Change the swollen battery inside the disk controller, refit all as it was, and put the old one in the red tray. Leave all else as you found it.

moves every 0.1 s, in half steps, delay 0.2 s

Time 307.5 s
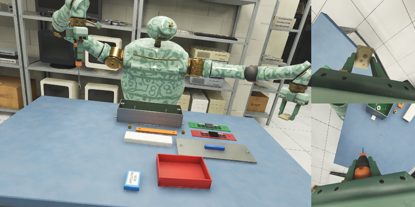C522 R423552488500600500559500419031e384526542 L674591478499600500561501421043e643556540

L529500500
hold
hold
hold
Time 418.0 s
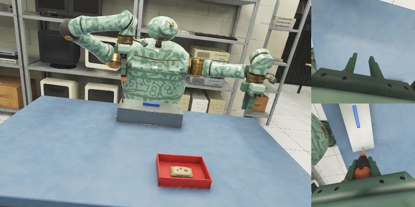C522 R473564490500600500482500402031e406524514 L610582464500600500499500400036e637552526

R501502504502610501500
R501502504500610500500
R501502504500610500500
R501502502502610501500
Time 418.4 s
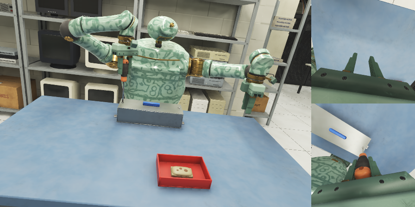C522 R473564490500600500409500458031e406526512 L610582464500600500499500400036e637552526

R502502501502610501500
R504502501502610501500
R502502501502610501500
R502502501501610498500
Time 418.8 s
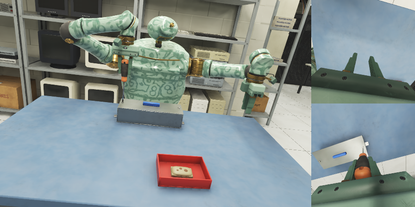C522 R474564490500600500404500529031e407528511 L610582464500600500499500400036e637552526

R502502501501610498500
R502502499502602501500
R501502498502564501500
R499502502
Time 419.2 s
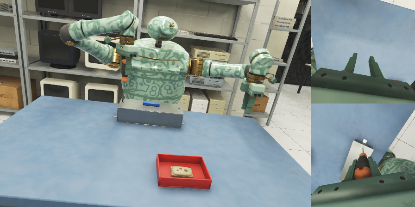C522 R475564490500600500455500589031e408530509 L610582464500600500499500400036e637552526

R499502502501504498500
R499502502
hold
hold
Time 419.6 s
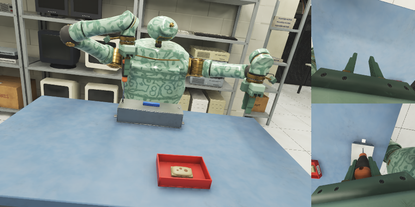C522 R474564490500600500464500593031e408531508 L610582464500600500499500400036e637552526

R499494502
R499490502500492500500
R499490504500456500500
R499494504500418500500
R499496504499402502500
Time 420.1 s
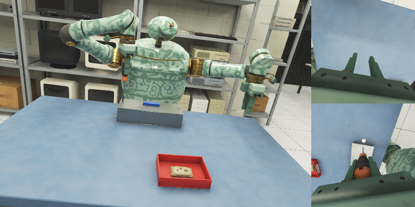C522 R474563490500600500451500587031e408529509 L610582464500600500499500400036e637552526

R497498503499400502500
R497498503498398499500
R497500503498398499500
R496500501499398502500
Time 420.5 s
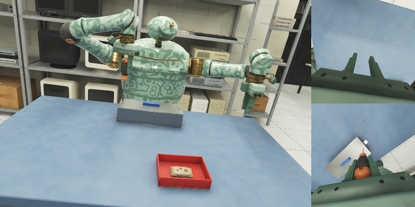C522 R474562490500600500404500529031e407527511 L610582464500600500499500400036e637552526

R496498499499396502500
R498498501500398500500
R496498501500398500500
R496498499498398499500
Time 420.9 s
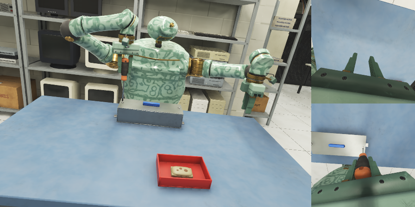C522 R473562490500600500417500444031e407525513 L610582464500600500499500400036e637552526

R498498499500398500500
R499498498499398502500
R499498498498398501500
R501498498500398500500
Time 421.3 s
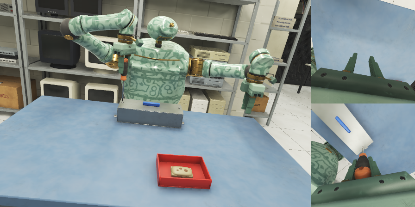C522 R473562490500600500471500404031e406523514 L610582464500600500499500400036e637552526

R501500498500404500500
R501506498500440500500
R499512502500480500500
R499508502
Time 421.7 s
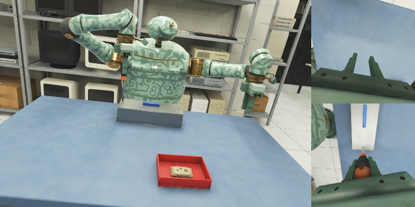C522 R473563489500600500536500407031e406523514 L610582464500600500499500400036e637552526

hold
hold
R499502502500546500500
R499502504500594500500
R499502504500610500500
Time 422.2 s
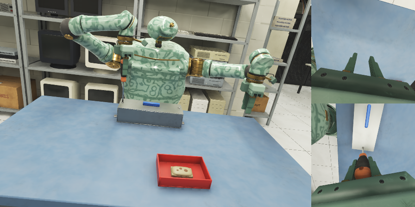C522 R473564489500600500532500405031e406524514 L610582464500600500499500400036e637552526

R499502504500610500500
R501502504500610500500
R501502504500612500500
R501502504502612501500
